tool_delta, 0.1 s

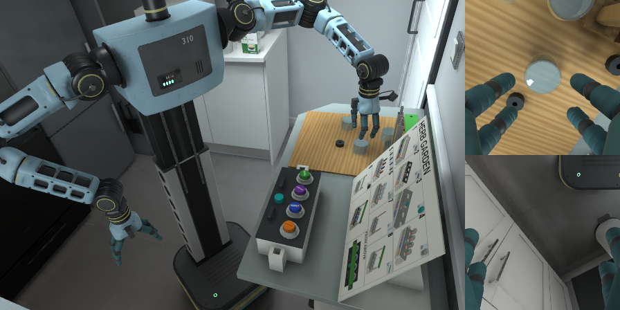R -398 766 569, 0 100 0, 82 0 58, 112, tips 19 -66 131, 19 66 131, -19 66 131, -19 -66 131. L 356 660 884, 0 100 0, 3 0 -100, 49, tips 18 33 131, 19 -33 131, -19 -33 131, -19 33 131. Base. Camera 761, -9 62 78, 99 14 0

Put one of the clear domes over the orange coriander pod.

R500500500500500500500i500500500m500500500 L500500509500500500501t500500500i500500500m500501501r500500500
